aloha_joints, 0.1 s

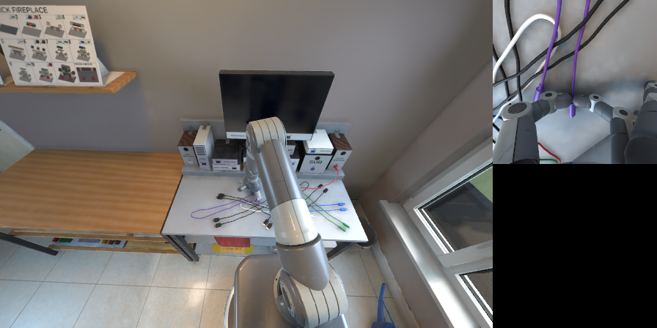R joints -15 55 -5 102 -2 24 -26, 599 87 4, 6 -4 -100, 88 47 3, 1, tips 0 -17 157, 30 120 160, 0 7 158, -30 121 160. Torso joints 812. Base. Camera 19 153 921, 68 -3 -74, -4 -100 0
[-0.256, 0.966, -0.088, 1.773, -0.040, 0.412, -0.447, 0.01, 0.000, -0.017, 0.157, 0.030, 0.120, 0.160, 0.000, 0.007, 0.158, -0.030, 0.121, 0.160, 0.812, 0.000, 0.000, 0.000]

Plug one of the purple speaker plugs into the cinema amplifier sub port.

[-0.256, 0.967, -0.088, 1.772, -0.040, 0.412, -0.447, 0.00, 0.000, -0.012, 0.154, 0.030, 0.113, 0.166, 0.000, 0.000, 0.155, -0.030, 0.113, 0.167, 0.812, 0.000, 0.000, 0.000]
